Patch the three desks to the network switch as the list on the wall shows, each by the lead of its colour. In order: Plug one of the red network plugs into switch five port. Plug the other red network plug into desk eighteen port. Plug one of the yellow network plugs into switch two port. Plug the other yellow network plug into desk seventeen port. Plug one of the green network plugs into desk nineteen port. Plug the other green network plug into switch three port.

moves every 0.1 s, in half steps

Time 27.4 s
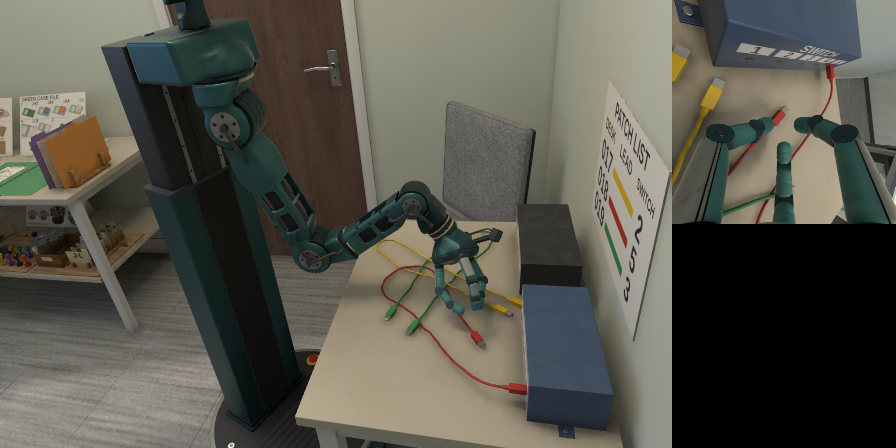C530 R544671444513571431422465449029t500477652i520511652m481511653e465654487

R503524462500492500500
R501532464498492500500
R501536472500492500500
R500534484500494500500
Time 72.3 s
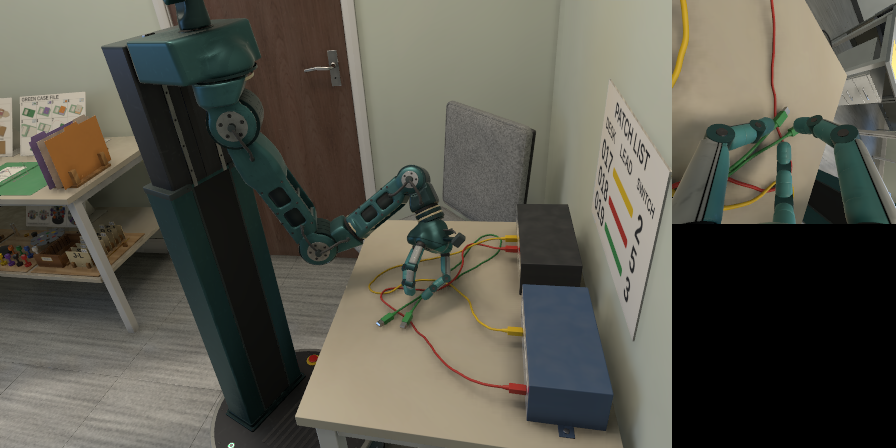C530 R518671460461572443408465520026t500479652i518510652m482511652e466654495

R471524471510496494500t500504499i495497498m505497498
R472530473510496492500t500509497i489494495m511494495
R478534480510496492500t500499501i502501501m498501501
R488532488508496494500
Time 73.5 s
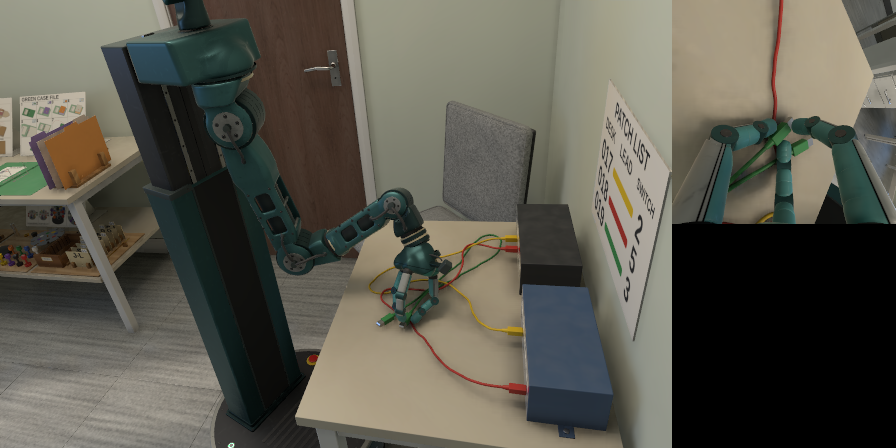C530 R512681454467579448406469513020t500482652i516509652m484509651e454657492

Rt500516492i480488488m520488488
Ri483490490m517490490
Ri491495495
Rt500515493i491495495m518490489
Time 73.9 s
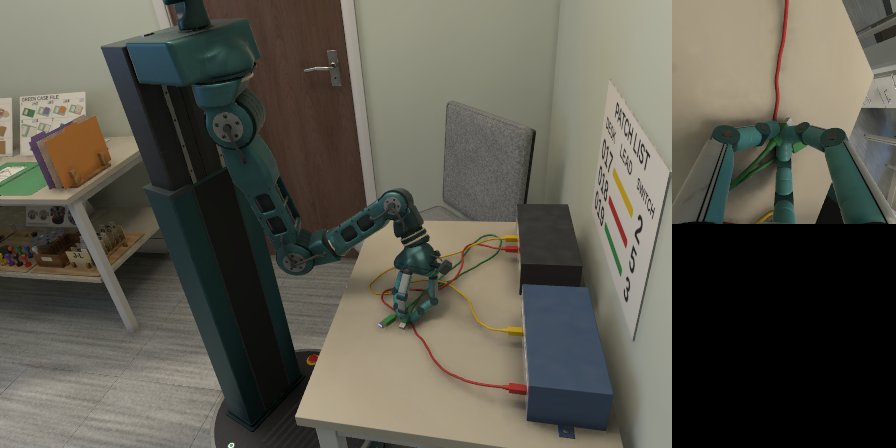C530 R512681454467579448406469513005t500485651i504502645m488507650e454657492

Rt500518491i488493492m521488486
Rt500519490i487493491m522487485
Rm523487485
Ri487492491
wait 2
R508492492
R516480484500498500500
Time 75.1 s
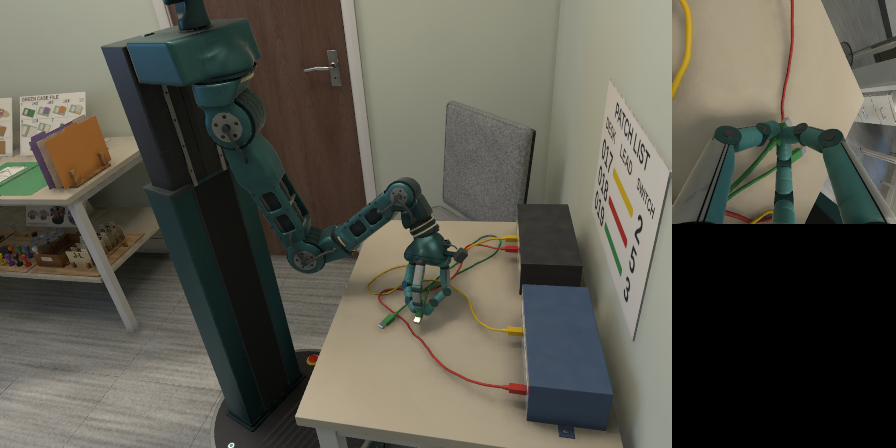C530 R521673450475579444405469499004t500485651i502501645m488507651e462655490

R542476503500450500500i493496496m518490489
R540480507500448500500t500517491i491495494m520488487
R540484513500448500500t500519489i489494491m523487484
R540488517500450500500t500520489i488493491m524486483
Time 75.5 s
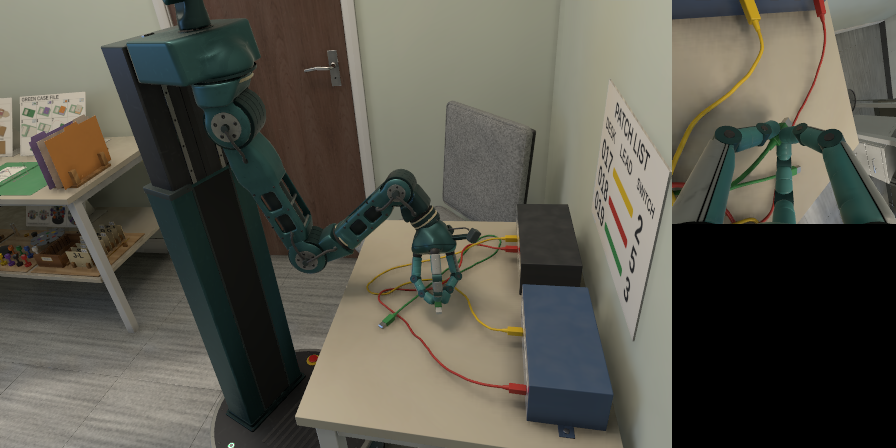C530 R530668451497579438412469464004t500485651i502501645m488507651e463655489

R540492521500450500500
R540494523502450500500
R538496527502448500500
R537498529500448498500
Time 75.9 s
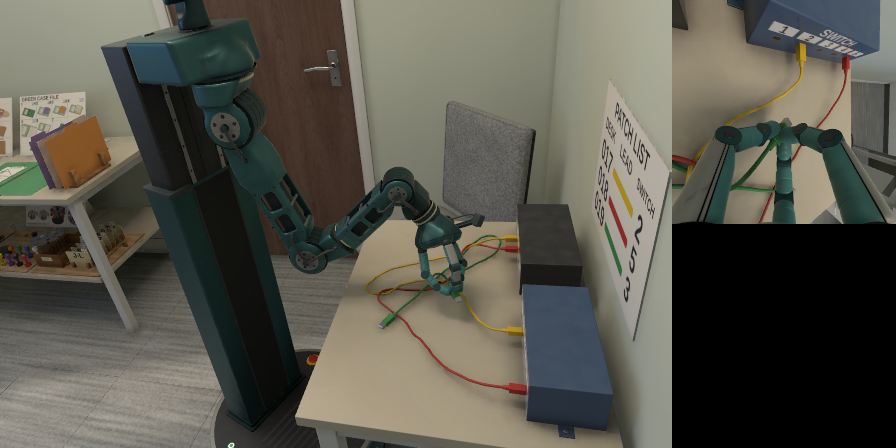C530 R539667456520579442431469434004t500486651i502501645m488507651e463655488

R535500533500450498500
R533502535500450500500
R533502537502448500500
R531504539502448500500
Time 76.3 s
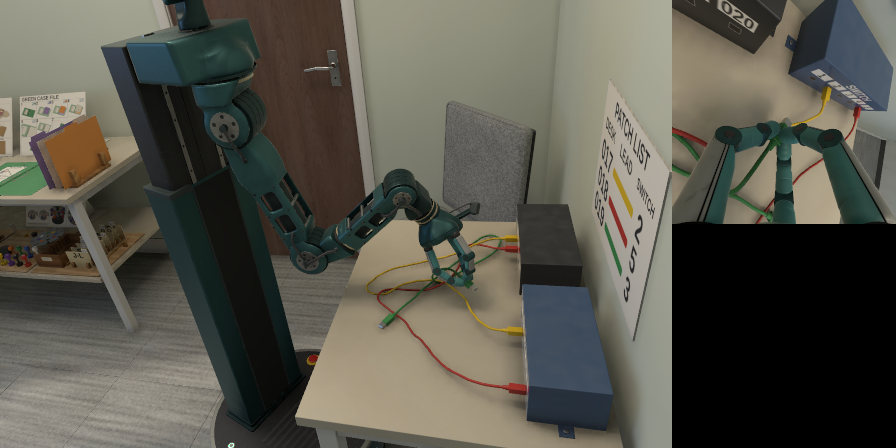C530 R547667463540579453460469414004t500486651i502501645m488507651e464654487

R529506539500450500500
R529506539500450500500
R529508541500450500500
R531510547502452500500
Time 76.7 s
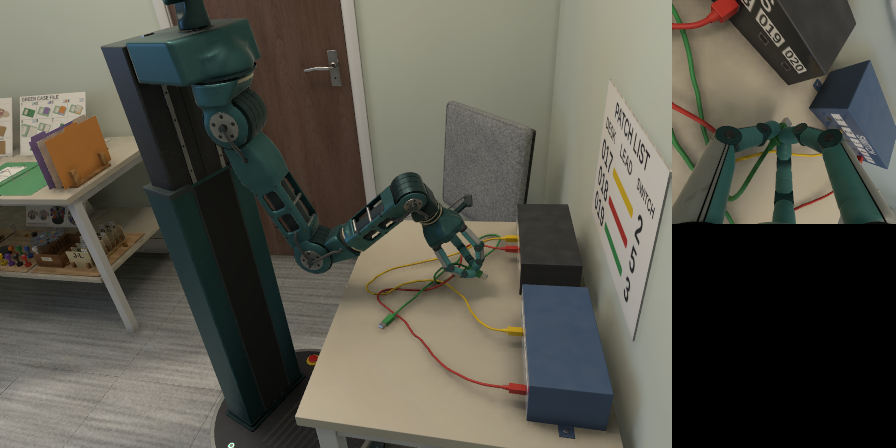C530 R554668472555578471494469405004t500486651i502501645m488507651e467653486

R541514561502462502500
R551518573500476502500
R553520563500490500500t500517490i491495493m521488485
R549518543t500519489i489494492m523487484
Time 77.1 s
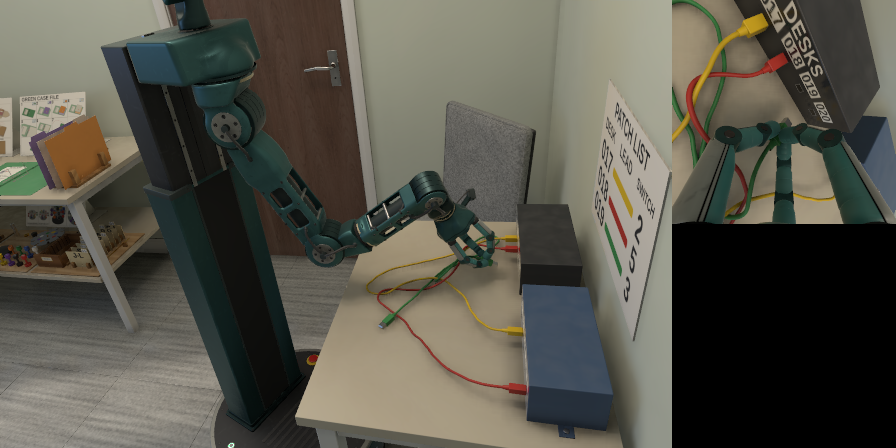C530 R564672486559579482513469406004t500486651i502501645m488507651e474651488

R542512521t500520489i488493491m524486483
R530508505
R520504498t500517490i491495493m521488485
R510502498t500514493i495497497m516491490
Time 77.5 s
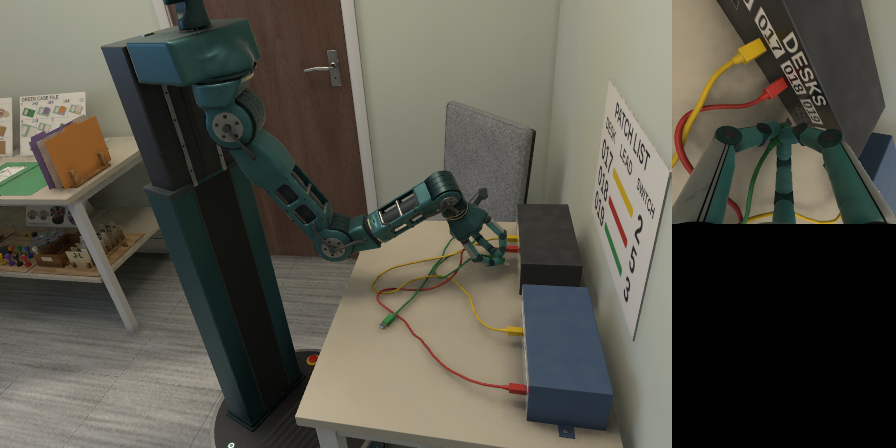C530 R571674489559579482513469406004t500486651i502501645m488507651e478648489

R504500500
Rm517490490
hold
hold
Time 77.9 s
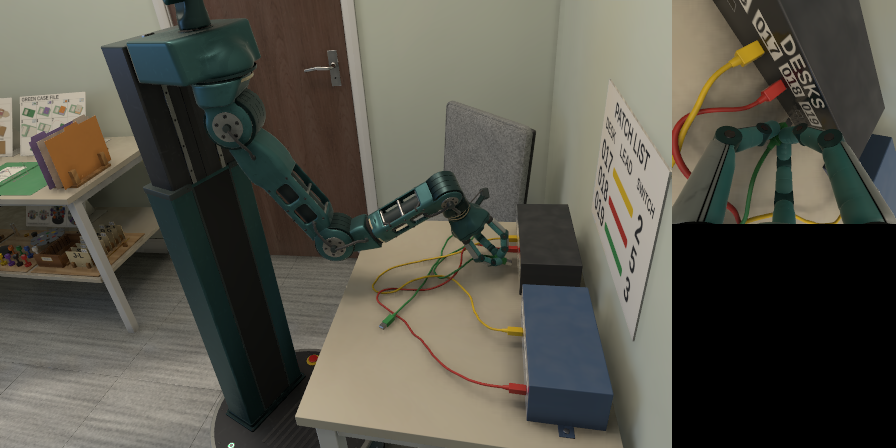C530 R571674489559579482513469406004t500485652i502501645m488507651e479648489

hold
hold
hold
hold
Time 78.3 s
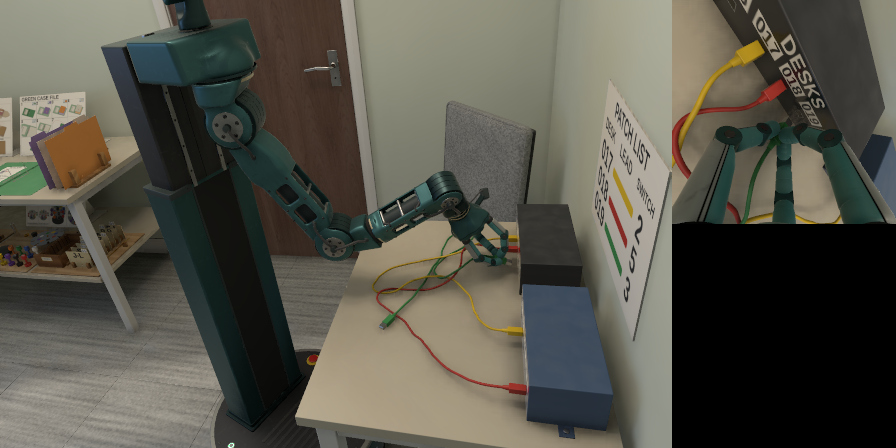C530 R571674489559579482513469406004t500485652i502501646m488507651e479648489

hold
hold
hold
hold
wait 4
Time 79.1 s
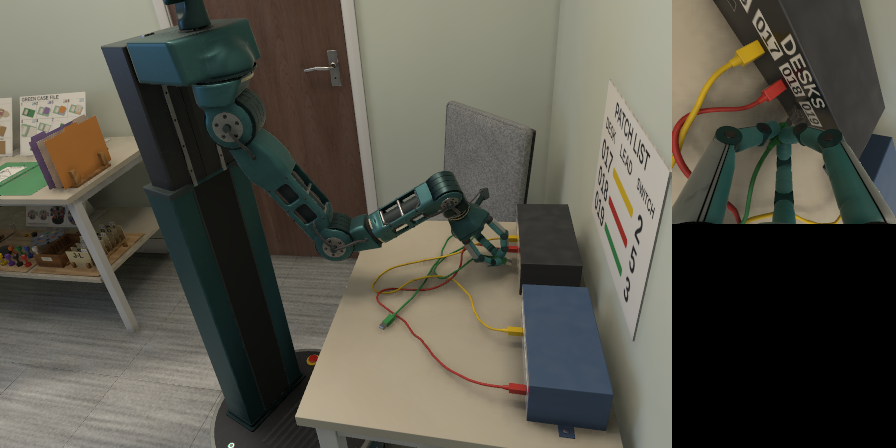C530 R571674489559579482513469406004t500486652i502501646m488507651e479648489

hold
hold
hold
hold
Ri495498497m518490488
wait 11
Ri496498497
hold
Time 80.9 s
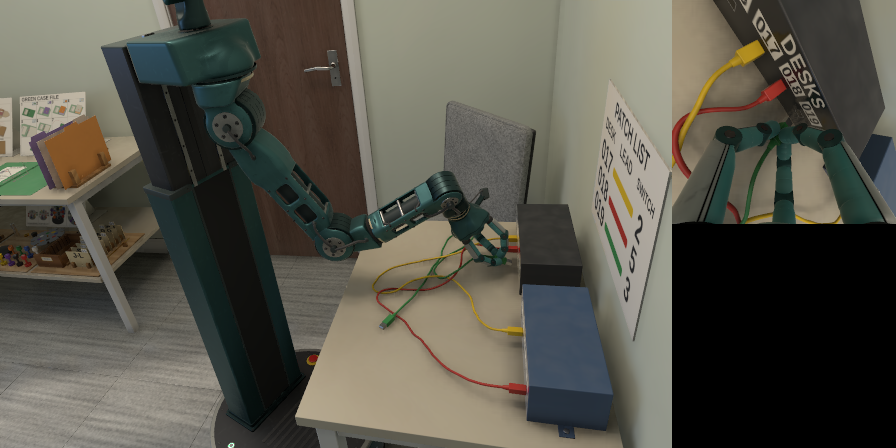C530 R571674489559579482513469406004t500486652i502501645m488507651e479648489

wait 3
Ri496499498
hold
hold
R502500500496504492500
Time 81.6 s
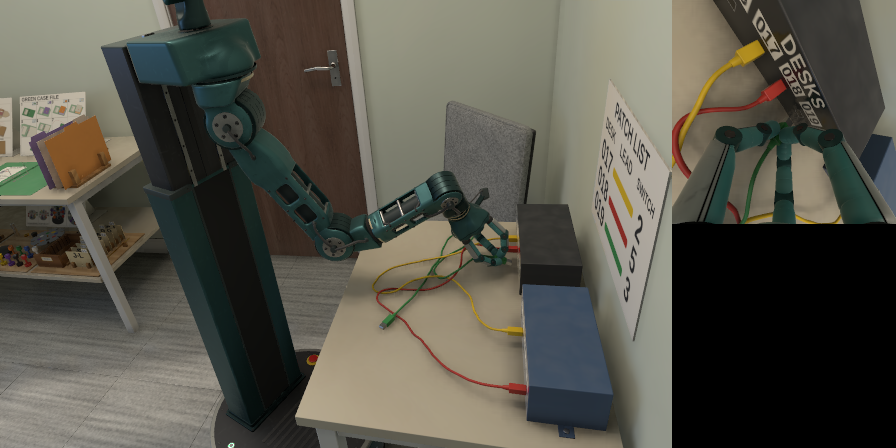C530 R571674488559578482512469406004t500486652i502501645m488507651e479648489

R504500498494506482500
R506500500494508478500
R506500500494508478500
R508500500496506486500
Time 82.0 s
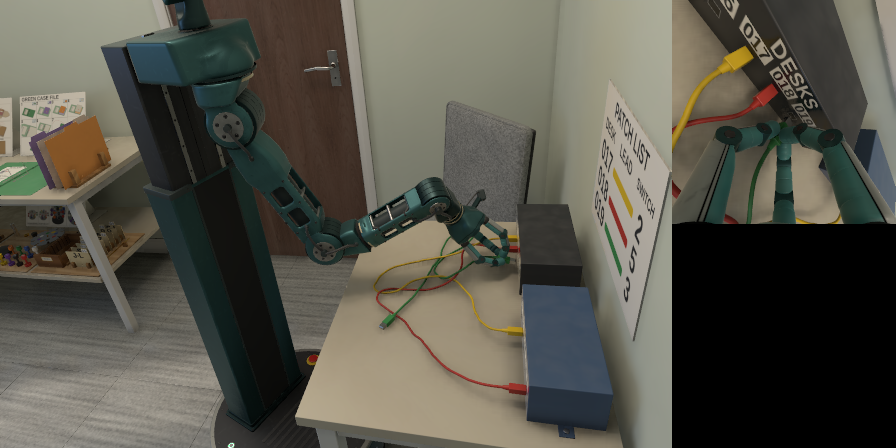C530 R573674488569568475502464407004t500486652i502501645m488507651e472651491

R510500498
R510500496
R510500496
R510500498
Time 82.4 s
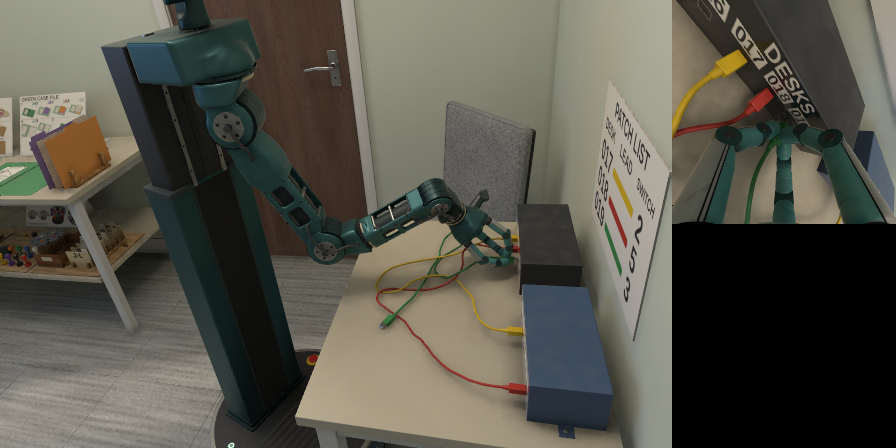C530 R575674488569567475501464407004t500486652i502501645m488507651e473651491

R510500498i496499499
R510500496t500516491i494498497m521488486
R512502496t500518489i491496495m523487483
Rt500520488i489495493m525486481
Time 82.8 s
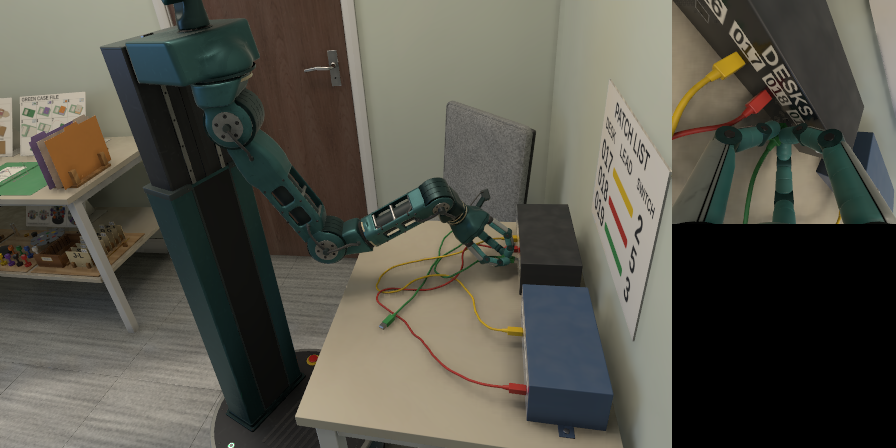C530 R576674488569568475501464407004t500486651i502501645m488507651e474651491

Ri490495493
Ri490496494
Ri490496494
hold
R506502496i490496494
R500502498i490496494
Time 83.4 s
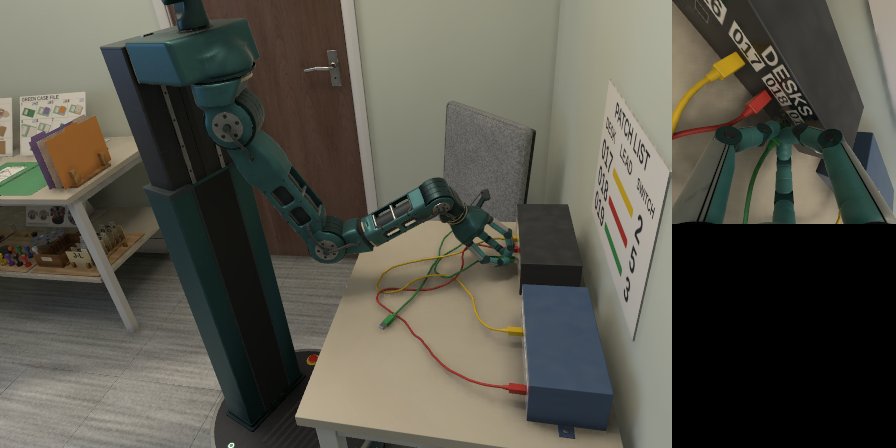C530 R575674488569567475502464407003t500486651i502501645m488507651e474651491

R494502500i490496494
R490502502i490496493
R486502504500500500500i489496493
R486500504i489496493
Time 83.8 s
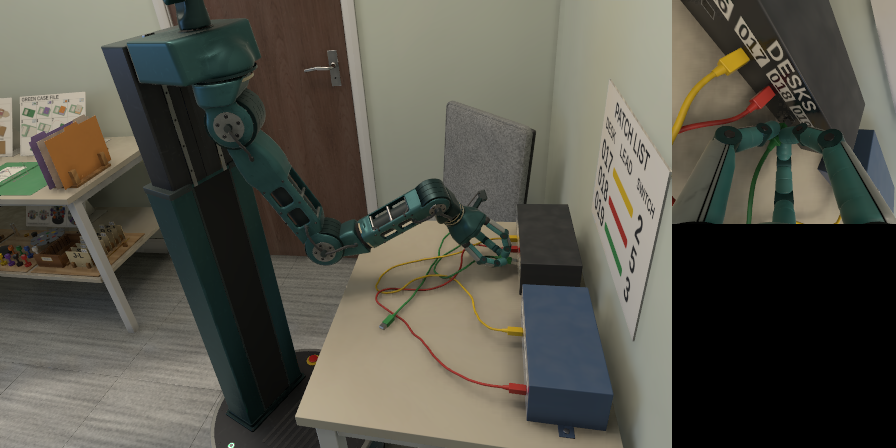C530 R573674488570567475501464407003t500486651i502501645m488507651e472652491

Rt500517491i493498497m522488485
R498500500t500514493i497500499m518490488
Ri497500499
R500500500i497500499
Ri497500499
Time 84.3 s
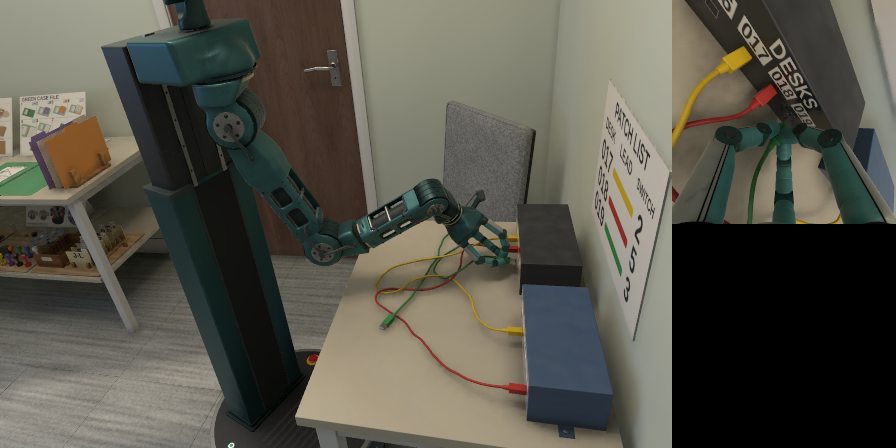C530 R573674488570567475501464407004t500485652i502501645m488507651e471652491

R500500500500500498500i497500499
R500500500496498490500i497500499
R498502500494498482500i497500499
R502502500i497500499
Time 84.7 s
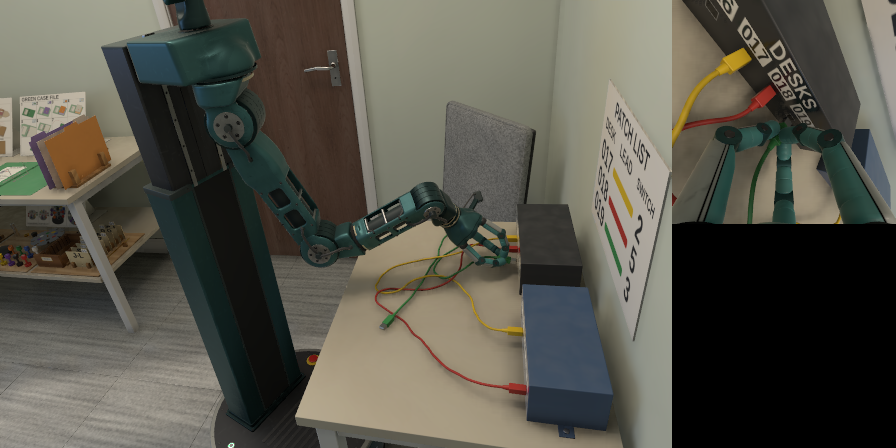C530 R573674488574562474500462408004t500485652i502501646m488507651e468653491

R508500498i497500499
R512498498i497500499
R510500498i497500499
R508500498i497500499
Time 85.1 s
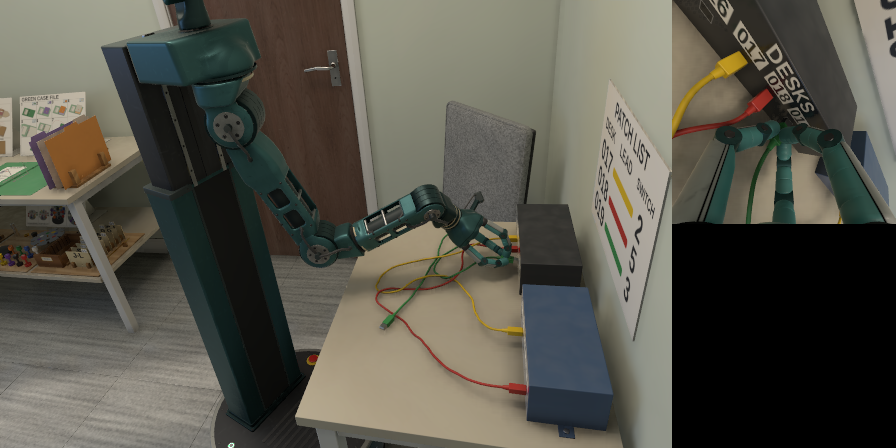C530 R575674488575561474499461408004t500485652i502501646m488507651e469653491

R508500496t500515492i495499498m519489487
R510500496t500518490i493498496m522488485
R512500496t500520488i491496494m524486482
R510502498500500498500i490496493m525486481
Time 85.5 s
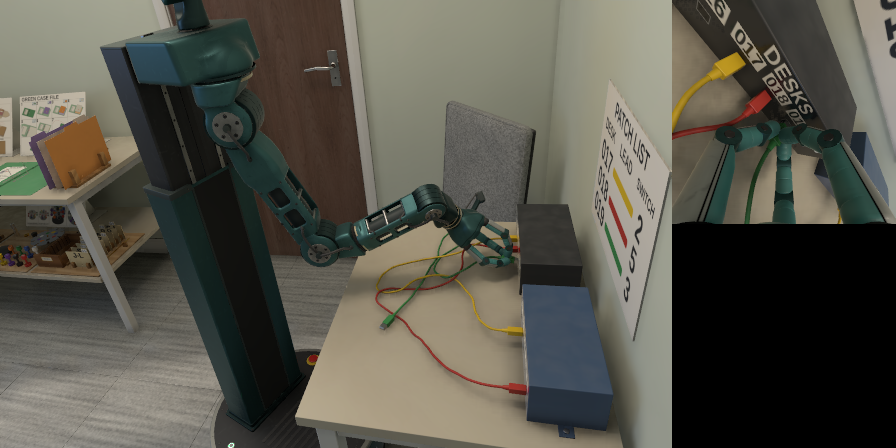C530 R575674488575561474499461408003t500486651i502501645m488507651e470653491

Ri490496494
R508502498i490496494
Ri490496494
Ri490496494
R506502498i490496494
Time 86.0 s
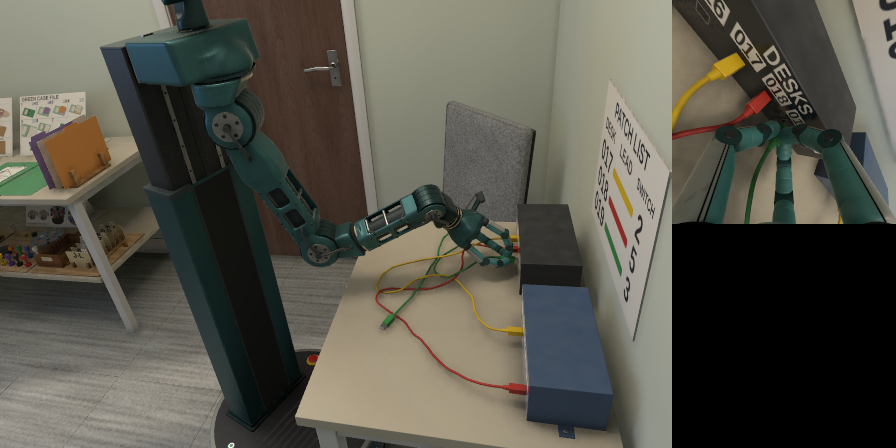C530 R575674488576560474499461408003t500486651i502501645m488507651e469653491

R500502500i490496494
R494500502i490496494
R488500504i490496493
R486500504i490496493
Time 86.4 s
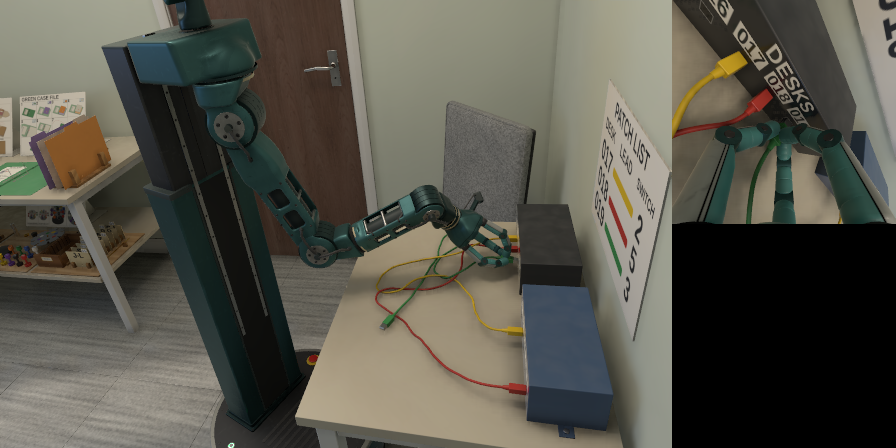C530 R574674488576560474499461408003t500486651i502501646m488507651e468653491

R488500504t500516491i495499497m520488486
R494500502t500514493i497500499m517490489
Ri497500499
Ri497500499
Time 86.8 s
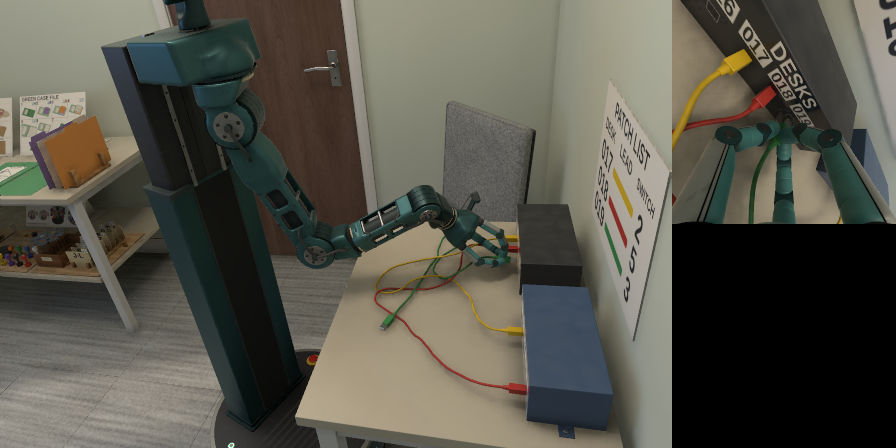C530 R573674488576560474499461408004t500485652i502501646m488507651e467654492

Ri497500498
Ri497500498
R500500500500498498500i497500498
R498502498500494492500i497500499
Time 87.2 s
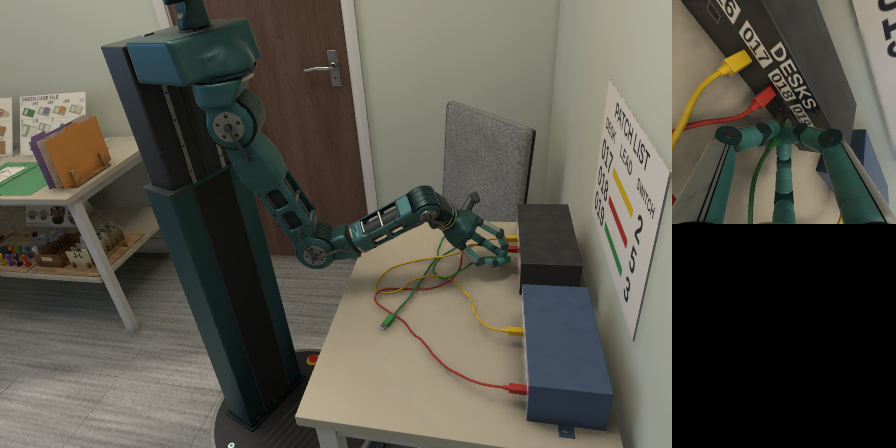C530 R573674488577559475500461408004t500485652i502501645m488507651e466654491

R498504496500492490500i497500499
R504502496t500515492i496500499m518490488
R508500498i496500499
R510500498i496500498
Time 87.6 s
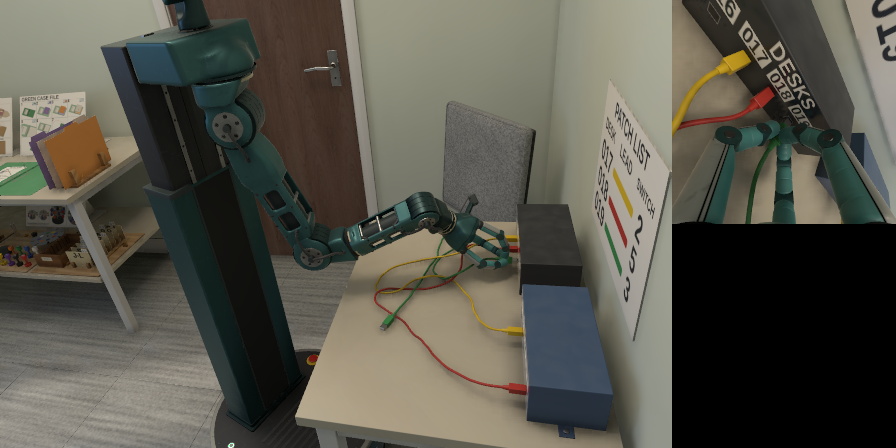C530 R574674488580556477501461408004t500485651i502501646m488507651e465654491

R510500498i496500498
R510498496i496500498
R510498496t500517491i494498497m520488486
R510500498t500519489i492497495m523487483
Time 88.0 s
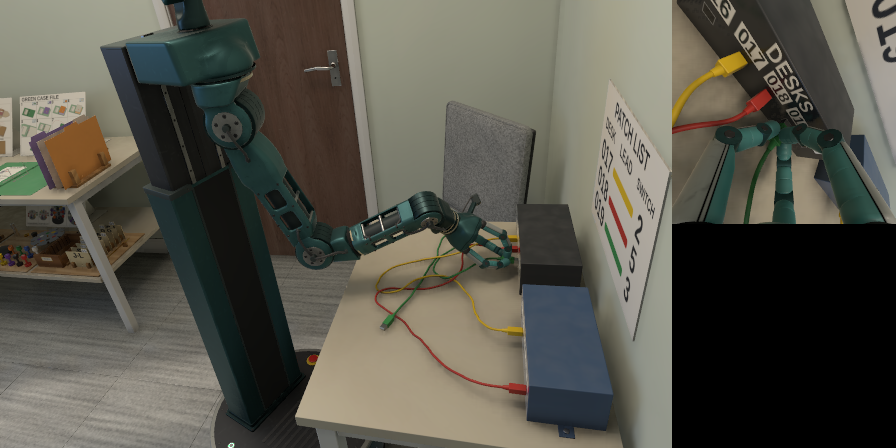C530 R575674487579556477501461408004t500486651i502501645m488507651e467654491

R510500498t500521488i490496494m525486482
Ri490496494
Ri490496494
R508502498i490496494
Ri490496494
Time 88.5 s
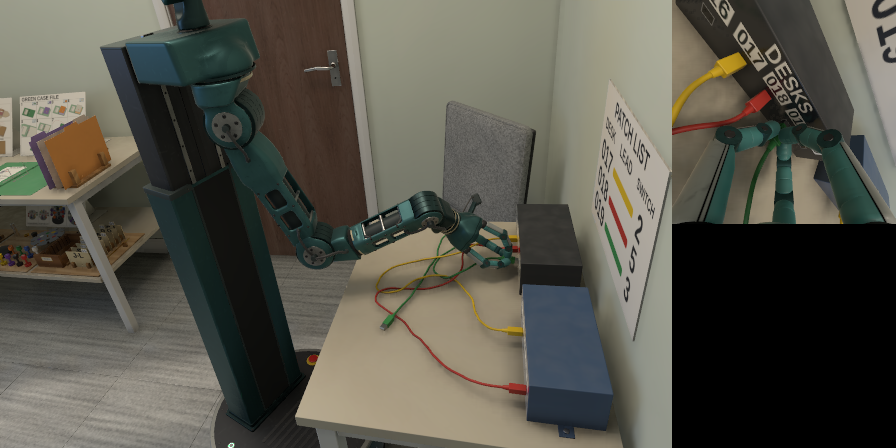C530 R575674487579556477501461408003t500486651i502501645m488507651e467654491

Ri490496494
R508502498t500521487i490496493m525485481
R512502496i489496493
R518502494i489496493
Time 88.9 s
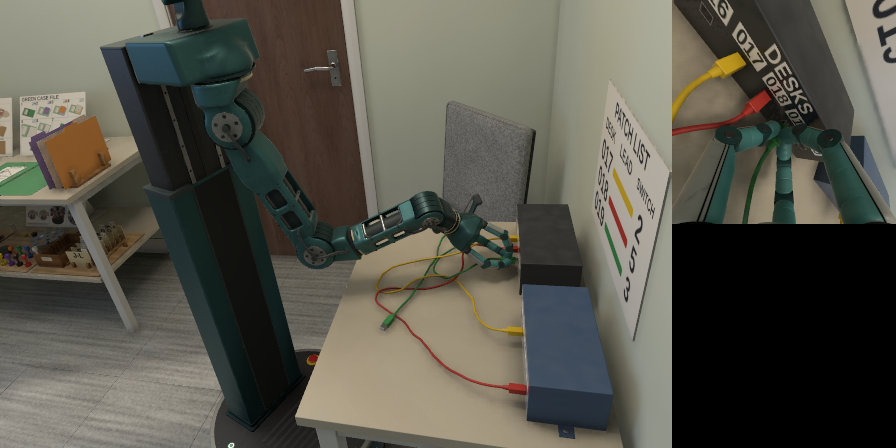C530 R576674487579556477501461408003t500486651i502501645m488507651e467653491

R520502494i490496493
R522502494i490496494
R524504494i490496494
R524502494t500520488i488493491m524486482
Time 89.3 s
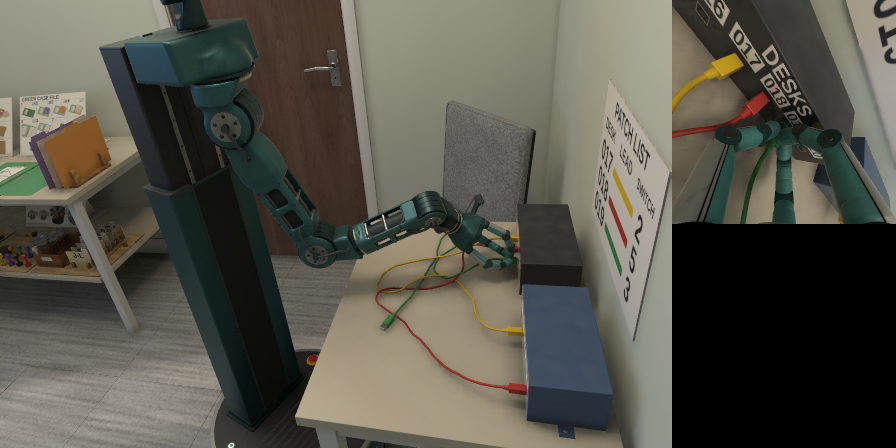C530 R577674487579557477501461408003t500486651i501501644m488507650e469653490

R520502494
hold
hold
R504502500
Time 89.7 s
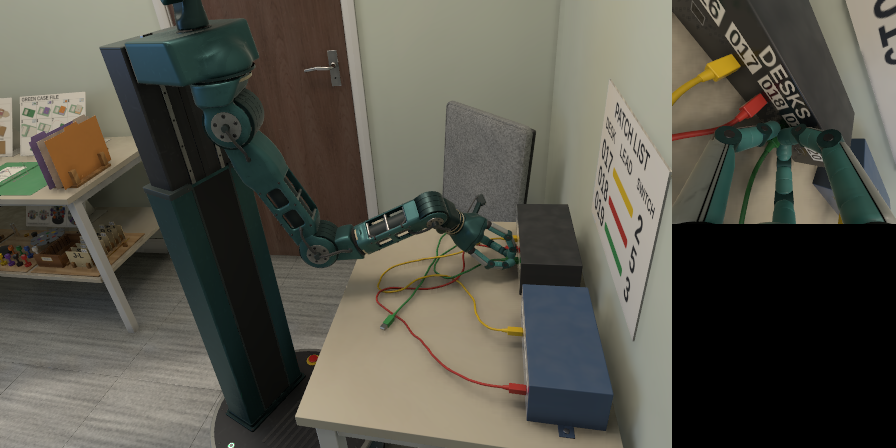C530 R578674487579557477501461408002t500486651i501500644m488507650e469653490

R494500502
R494500502
Rt500518490i491495493m522487485
Rt500519489i490494492m523486484
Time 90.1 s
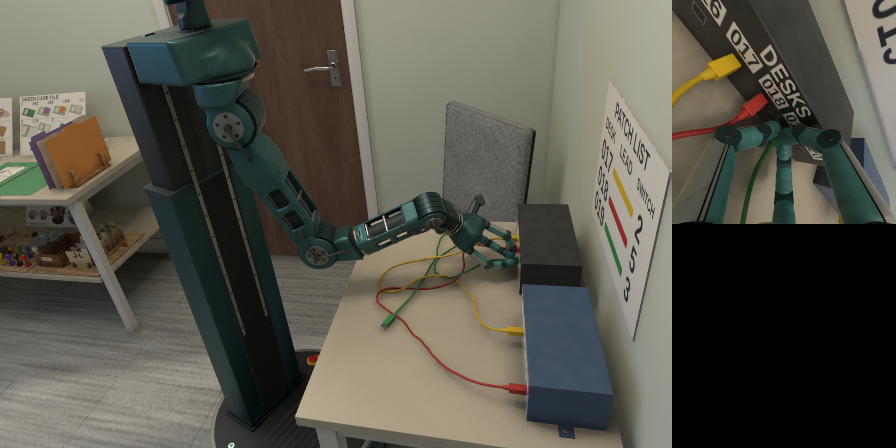C530 R577674487580556477501461408003t500486651i501500644m488507651e468653490

Rt500520488i488493490m525486482
R500500500
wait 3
Rt500517490i490494493m522487485
Rt500508497i496498497m510494495
Rt500499500i501500500m500500501
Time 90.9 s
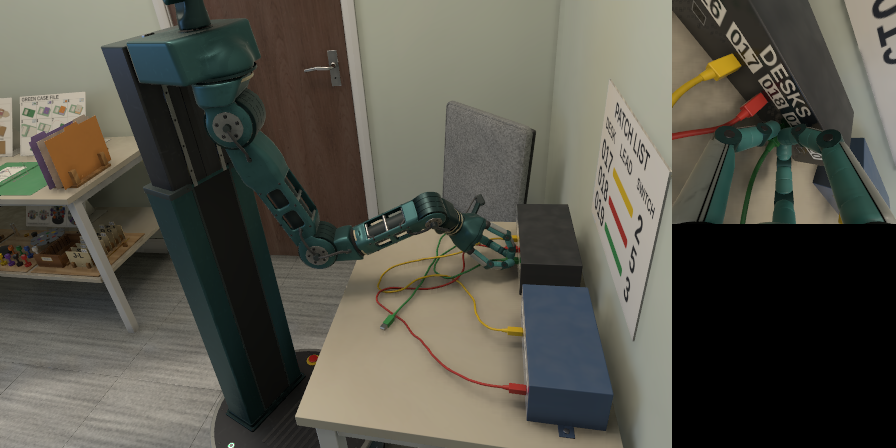C530 R577674487580556477501461408003t500485652i501500644m487507651e468653490

Rm499500500
Rt500499499i502501500m499501499
Rt500499500i503502501m499501499
hold
Rt500499500
R498498500
